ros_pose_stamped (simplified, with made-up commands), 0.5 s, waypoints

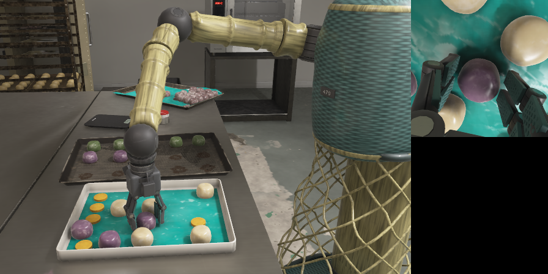R 804 -10 30, 0 0 -100, -100 -1 0, 65. Base. Camera 1046 842 614, -41 -83 -37, -90 44 1
pose: {position: {x: 0.8044, y: -0.0096, z: 0.0298}, orientation: {x: -0.710, y: 0.704, z: 0.000, w: 0.002}}
gripper: {position: 0.0645}
base: {forward: 0.0000, left: 0.0000, turn_left: 0.000}

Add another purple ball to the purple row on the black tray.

pose: {position: {x: 0.8050, y: -0.0103, z: 0.0278}, orientation: {x: -0.710, y: 0.704, z: 0.000, w: 0.002}}
gripper: {position: 0.0495}
base: {forward: 0.0001, left: 0.0000, turn_left: 0.000}
